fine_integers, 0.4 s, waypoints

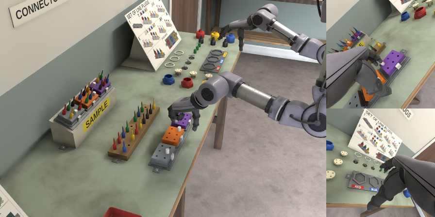R 517 -233 142, 23 0 -97, 97 -10 23, 96, tips 15 -12 123, 26 105 124, 5 106 125, -16 106 122, -40 102 103. L 425 326 53, 6 -1 -100, -99 9 -6, 76, tips 15 -2 124, 25 -93 126, 5 -92 125, -11 -40 66, -27 -37 60. Base. Camera -78 1185 786, 47 -68 -56, -82 -57 0
51673,-23286,14240,22022,20006,2589,9600,1503,-1206,12306,2592,10543,12443,500,10634,12532,-1610,10619,12174,-3972,10203,10318,42503,32563,5286,-20863,22944,-751,7558,1512,-173,12400,2469,-9282,12563,500,-9181,12529,-1129,-4006,6636,-2697,-3727,5964,0,0,0

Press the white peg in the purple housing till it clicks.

51384,-23276,14166,22034,20018,2570,9600,1499,-1201,12307,2591,10539,12445,500,10631,12533,-1610,10615,12175,-3972,10200,10320,42529,32664,7254,-21139,23154,-11,6258,1513,-161,12393,2181,-6701,12524,500,-9182,12488,-1131,-4006,6658,-2714,-3702,5912,-3,-12,1
